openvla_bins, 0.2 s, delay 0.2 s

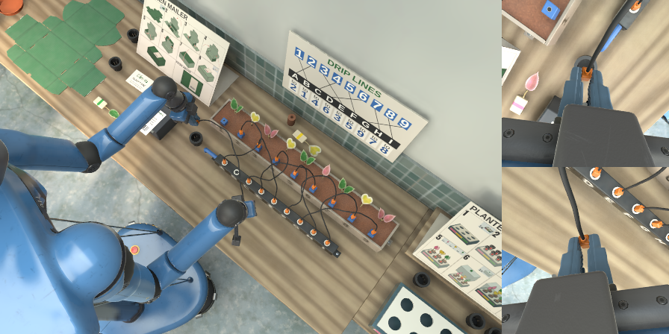R -17 136 1352, 17 5 98, 97 -16 -16, 11. L -199 -164 1465, 28 34 90, -24 93 -27, 11. Base. Camera 1510, 0 -35 -94

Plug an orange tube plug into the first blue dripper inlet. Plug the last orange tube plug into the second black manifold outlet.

119 101 162 154 129 149 0 146 120 144 121 147 108 0 128 128 128
